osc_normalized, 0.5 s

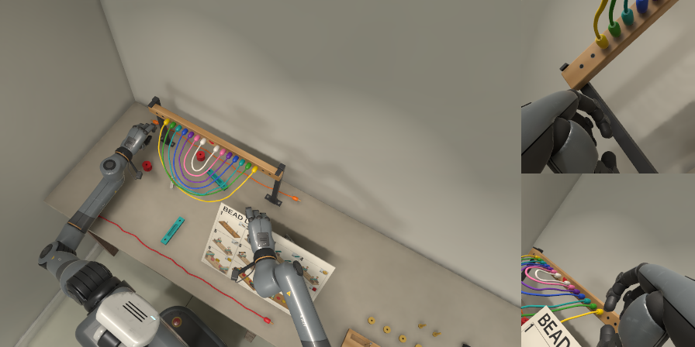R 506 26 324, 38 55 -75, 55 52 65, 7, tips 17 30 107, 25 63 109, 6 44 75, -13 40 67. L 566 590 143, 76 21 -62, -60 -13 -79, 7, tips 17 -30 108, 25 -63 109, 6 -44 75, -13 -40 67. Base. Camera 165 -213 1465, 38 25 -89, 66 -75 7

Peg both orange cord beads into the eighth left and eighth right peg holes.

[0.069, 0.090, 0.010, 0.013, 0.093, -0.001, 0.86, 0.000, 0.000, 0.000, 0.000, 0.000, 0.000, 0.000, 0.000, 0.000, 0.000, 0.000, 0.000, 0.046, 0.155, -0.137, -0.061, 0.163, 0.193, 0.85, 0.000, 0.000, 0.000, 0.000, 0.000, 0.000, 0.000, 0.000, 0.000, 0.000, 0.000, 0.000, 0.000, 0.000, -0.001]
